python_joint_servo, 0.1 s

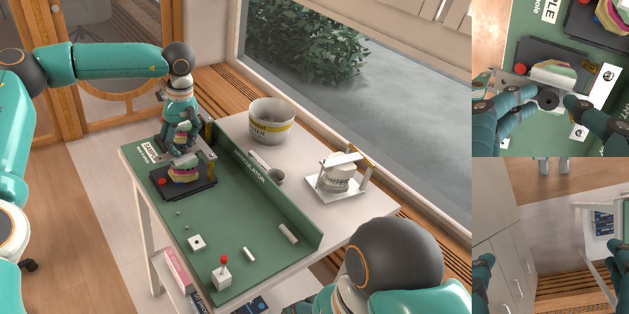R joints 123 51 -72 100 112 -97 -12, 436 -55 1081, 0 0 -100, 0 100 0, 126, tips 0 -75 146, 12 74 147, -12 74 147. L joints 82 106 -64 92 -74 88 30, 429 529 992, 0 0 -100, 93 38 0, 29, tips 0 23 145, 12 -23 147, -12 -23 146. Torso joints 438. Camera 238 -143 1553, 35 68 -65, 91 -40 7
right.servo_j([2.140, 0.897, -1.256, 1.752, 1.947, -1.693, -0.206])
right.gripper.move(0.126)
right.move_thumb(0.000, -0.075, 0.146)
right.move_index(0.012, 0.074, 0.147)
right.move_middle(-0.012, 0.074, 0.147)
left.servo_j([1.438, 1.846, -1.113, 1.597, -1.299, 1.541, 0.529])
left.gripper.move(0.029)
left.move_thumb(0.000, 0.023, 0.145)
left.move_index(0.012, -0.023, 0.147)
left.move_middle(-0.012, -0.023, 0.146)
torso.move(0.438)

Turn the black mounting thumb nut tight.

left.servo_j([1.424, 1.846, -1.098, 1.595, -1.301, 1.542, 1.042])
left.move_middle(-0.012, -0.022, 0.146)
